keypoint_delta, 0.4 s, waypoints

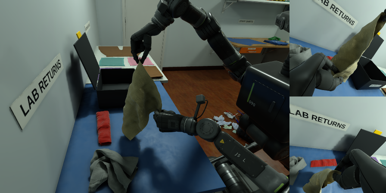R -7 191 561, -1 98 -18, -95 5 29, 0, tips 15 41 123, 16 55 124, 6 45 63, -10 43 56, -22 42 51. L 82 395 511, -23 34 91, 97 0 24, 0, tips 15 -40 124, 16 -53 125, 6 -43 66, -10 -40 58, -21 -40 53. Base. Camera 577, 3 53 84, 100 -5 0

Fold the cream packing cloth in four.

R501500501t501512495i502488495m500499501r500500500l500500500 L500497500500502500500502500t502484494i503516493m500500498r499497497l500498498 B500500500
